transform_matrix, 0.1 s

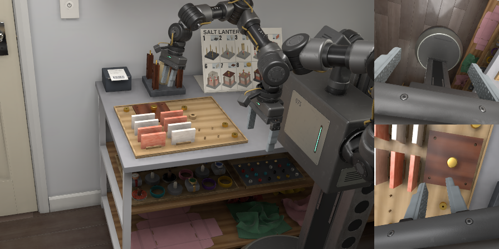R 438 -533 168, 24 10 -97, 40 -92 0, 30. L 370 112 307, 0 0 -100, 0 -100 0, 110. Base. Camera 969 1038 982, -32 -79 -52, -94 33 8
right matrix: 0.886 0.399 0.236 0.438 0.386 -0.917 0.100 -0.533 0.256 0.003 -0.967 0.168; gripper: 0.030
left matrix: 1.000 0.001 0.000 0.370 0.001 -1.000 -0.001 0.112 0.000 0.001 -1.000 0.307; gripper: 0.110
base: 0.000 0.000 0.000

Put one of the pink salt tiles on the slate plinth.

right matrix: 0.944 0.216 0.249 0.439 0.208 -0.976 0.061 -0.500 0.256 -0.006 -0.967 0.151
